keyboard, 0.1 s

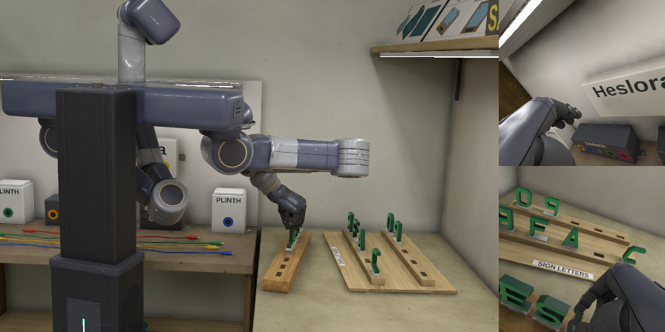R 136 474 1581, 6 95 30, 97 1 -23, 1, tips 16 35 125, 16 58 126, 6 44 67, -10 42 59, -21 40 53. L -372 280 1706, -9 92 38, 57 36 -74, 96, tips 15 12 123, 21 -106 124, 4 -106 125, -13 -107 122, -28 -104 102. Base. Camera 1462, 1 19 98, 100 -3 0

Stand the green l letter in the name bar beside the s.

R> f1 x1
